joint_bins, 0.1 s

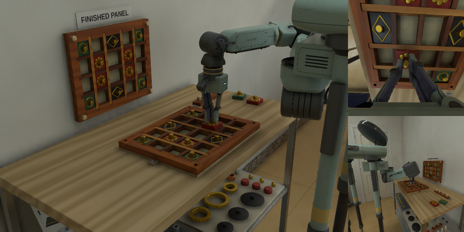R joints 75 107 -71 139 -66 90 -25, 523 -4 68, 1 -1 -100, 100 3 1, 12. Torso joints 619. Base. Camera -95 995 548, 57 -73 -38, -79 -61 -3

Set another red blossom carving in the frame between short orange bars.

128 128 127 128 127 127 128 0 128 128 128 128
